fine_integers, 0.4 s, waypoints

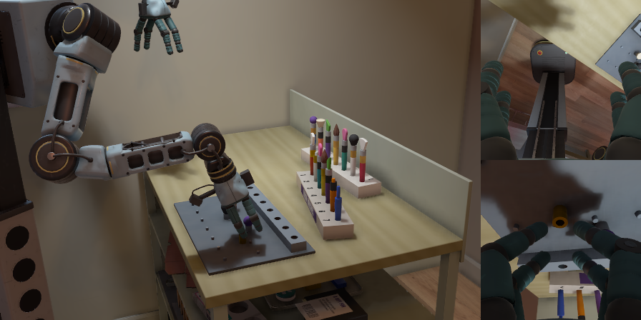R 214 -521 49, 27 -23 -93, 65 76 0, 24, tips 18 -20 131, 19 20 131, -19 21 131, -19 -20 131. L 406 -70 389, 0 0 -100, 0 -100 0, 112, tips 19 66 131, 19 -66 131, -19 -66 131, -19 66 131. Base. Camera -635 -1209 610, 72 60 -35, 62 -78 -5
21378,-52064,4881,9736,26187,-1730,2419,1822,-2041,13059,1857,1998,13122,-1857,2071,13069,-1857,-1994,13064,40579,-7010,38942,-31400,-11,28,11170,1857,6610,13104,1857,-6606,13105,-1857,-6606,13105,-1857,6614,13102,0,0,0

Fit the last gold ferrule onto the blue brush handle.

21387,-52088,3158,9740,26179,-1750,2438,1822,-2036,13062,1857,1989,13127,-1857,2080,13064,-1857,-1971,13069,40565,-6966,38962,-31394,-11,44,11170,1857,6610,13104,1857,-6606,13105,-1857,-6606,13105,-1857,6614,13102,0,-2,1
